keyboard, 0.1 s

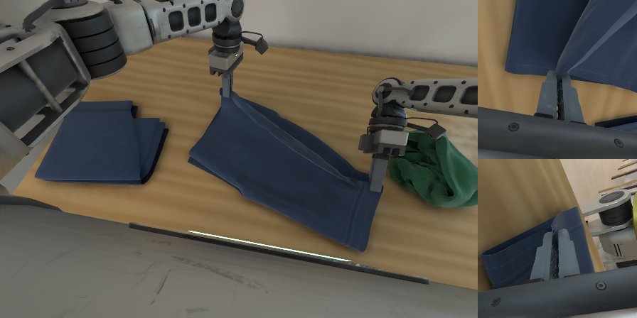R 312 441 164, -15 52 -84, -31 -83 -46, 5. L -32 428 448, -3 98 -19, -36 -19 -91, 4. Base. Head 10 62. Camera 502, 0 88 47, 100 0 0

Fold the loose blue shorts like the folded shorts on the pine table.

R> d1 w1 k3 j1 x3 L> d1 f2 w1 k1
